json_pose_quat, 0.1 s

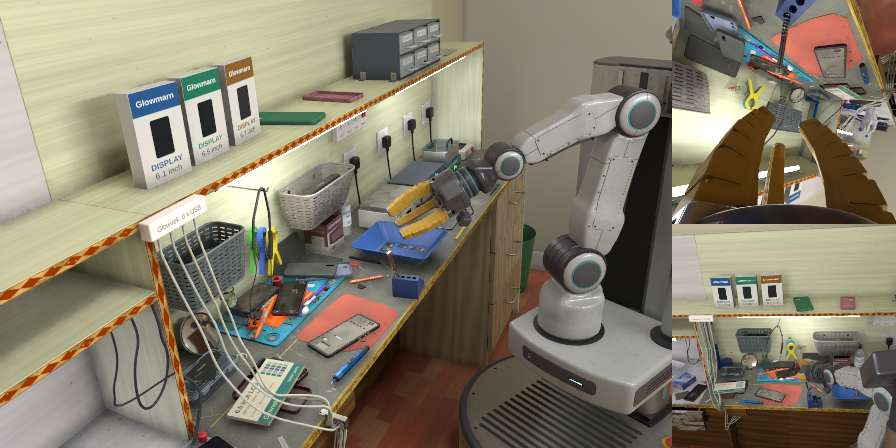R 402 -183 184, 79 -42 -44, 22 87 -45, 37. Camera 1126 675 682, -51 -76 -40, -81 58 -8
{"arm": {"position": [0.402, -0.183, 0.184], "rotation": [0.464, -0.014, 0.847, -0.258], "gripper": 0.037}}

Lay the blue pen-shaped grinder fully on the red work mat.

{"arm": {"position": [0.445, -0.161, 0.158], "rotation": [0.420, -0.055, 0.882, -0.204], "gripper": 0.035}}
